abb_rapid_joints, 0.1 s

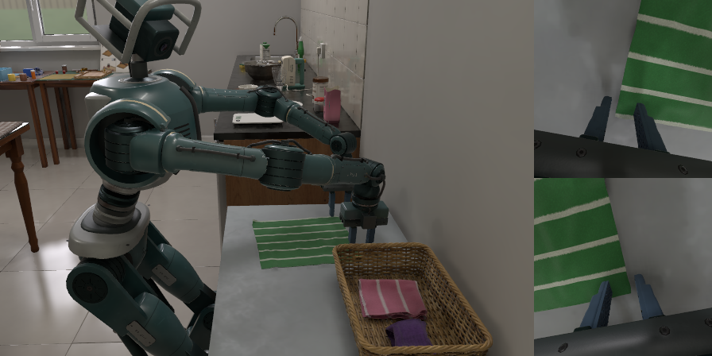R joints 85 12 -106 57 99 -72 -52, 566 -71 790, -3 6 -100, 99 11 -2, 32. L joints 84 26 -104 71 94 -72 -40, 545 143 789, -3 -6 -100, -99 -10 4, 32. Torso joints 341. Base. Camera 318 -1151 1395, 1 93 -36, 100 -1 -1
T_ROB_R: MoveAbsJ [84.9,11.9,-105.9,57.3,98.7,-71.8,-52.0], vmax, fine, tool0;
T_ROB_R: g_MoveTo 32.4;
T_ROB_L: MoveAbsJ [84.5,26.0,-103.7,71.0,94.5,-71.8,-40.1], vmax, fine, tool0;
T_ROB_L: g_MoveTo 32.0;
Set_torso [340.7];
Set_base [0.0,0.0,0.0];

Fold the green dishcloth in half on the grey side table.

T_ROB_R: MoveAbsJ [82.8,11.1,-106.1,55.5,97.8,-70.2,-52.8], vmax, fine, tool0;
T_ROB_L: MoveAbsJ [82.8,25.2,-104.6,69.5,94.0,-69.8,-40.2], vmax, fine, tool0;
